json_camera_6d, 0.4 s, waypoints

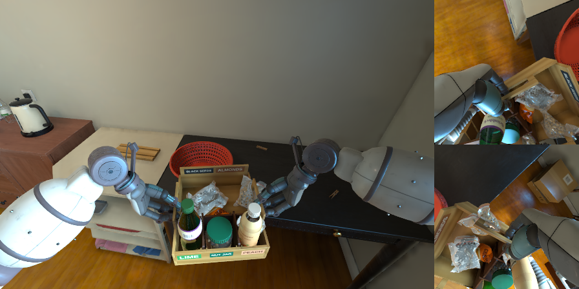R 137 193 650, -88 43 21, 48 70 53, 4, tips 20 52 151, 29 75 154, 6 78 154. L -130 201 633, 88 34 33, 47 -74 -48, 6, tips 21 -49 152, 29 -74 153, 5 -76 153. Base. Head 8 36. Camera 1541, 0 -81 -59
{"right": {"position": [0.137, 0.193, 0.650], "rotation": [-0.085, -0.568, 0.819, 0.475, 0.699, 0.534], "gripper": 0.004, "thumb": [0.020, 0.052, 0.151], "index": [0.029, 0.075, 0.154], "middle": [0.006, 0.078, 0.154]}, "left": {"position": [-0.130, 0.201, 0.633], "rotation": [-0.076, -0.582, 0.810, 0.471, -0.737, -0.485], "gripper": 0.006, "thumb": [0.021, -0.049, 0.152], "index": [0.029, -0.074, 0.153], "middle": [0.005, -0.076, 0.153]}, "base": [0.000, 0.000, 0.000], "head": [0.141, 0.627]}

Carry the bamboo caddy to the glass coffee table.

{"right": {"position": [0.141, 0.187, 0.647], "rotation": [-0.081, -0.565, 0.821, 0.470, 0.705, 0.531], "gripper": 0.000, "thumb": [0.026, 0.078, 0.140], "index": [0.029, 0.054, 0.145], "middle": [0.006, 0.065, 0.149]}, "left": {"position": [-0.133, 0.196, 0.630], "rotation": [-0.079, -0.581, 0.810, 0.467, -0.739, -0.485], "gripper": 0.000, "thumb": [0.024, -0.072, 0.143], "index": [0.029, -0.054, 0.145], "middle": [0.006, -0.062, 0.147]}, "base": [-0.009, 0.000, 0.012], "head": [0.141, 0.627]}
